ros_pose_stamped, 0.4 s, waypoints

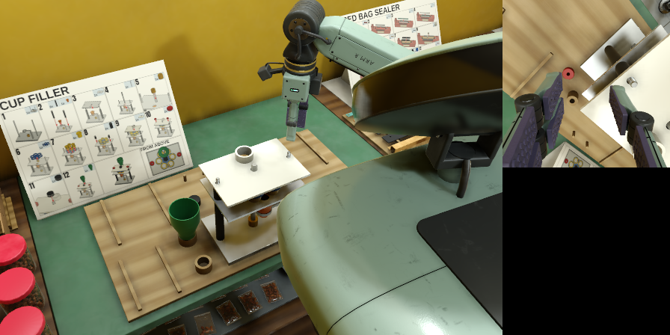R 627 -69 248, 0 1 -100, -79 61 0, 44. Base. Camera -91 338 864, 68 -29 -67, -38 -93 2
pose: {position: {x: 0.6271, y: -0.0688, z: 0.2485}, orientation: {x: -0.443, y: 0.896, z: 0.003, w: 0.000}}
gripper: {position: 0.0443}
base: {forward: 0.0000, left: 0.0000, turn_left: 0.000}

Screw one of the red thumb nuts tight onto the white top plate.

pose: {position: {x: 0.6309, y: -0.1423, z: 0.2133}, orientation: {x: -0.721, y: 0.693, z: -0.001, w: 0.000}}
